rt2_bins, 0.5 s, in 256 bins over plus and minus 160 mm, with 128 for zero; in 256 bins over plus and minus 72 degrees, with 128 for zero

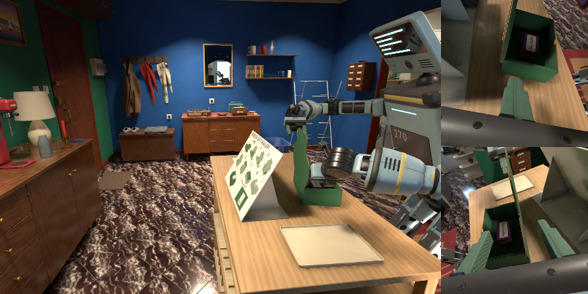R 538 -155 1069, 0 90 -43, 100 -1 -1, 70. L 520 242 988, -1 -79 -61, -100 0 1, 0. Base. Camera 786 1101 1351, 12 -95 -28, -99 -12 -1

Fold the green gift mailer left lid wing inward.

0 135 138 129 133 128 128 94 172 121 126 103 128 128 255 128 128 128
